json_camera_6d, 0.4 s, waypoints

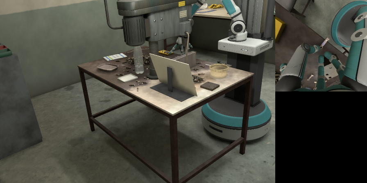R 407 -349 2283, 14 88 45, 37 38 -85, 21, tips 0 -19 147, 113 -37 129, 11 15 147, -11 15 147, -113 -37 129. Base. Camera 728, -9 -90 -42
{"arm": {"position": [0.407, -0.349, 2.283], "rotation": [0.920, -0.289, 0.266, 0.365, 0.379, -0.850], "gripper": 0.021, "thumb": [0.000, -0.019, 0.147], "index": [0.113, -0.037, 0.129], "middle": [0.011, 0.015, 0.147], "ring": [-0.011, 0.015, 0.147], "little": [-0.113, -0.037, 0.129]}, "base": [0.000, 0.000, 0.000]}

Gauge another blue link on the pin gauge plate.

{"arm": {"position": [0.411, -0.338, 2.292], "rotation": [0.916, -0.292, 0.274, 0.373, 0.377, -0.848], "gripper": 0.021, "thumb": [0.000, -0.019, 0.147], "index": [0.113, -0.037, 0.129], "middle": [0.010, 0.015, 0.146], "ring": [-0.011, 0.015, 0.147], "little": [-0.113, -0.037, 0.130]}, "base": [0.000, 0.000, 0.000]}
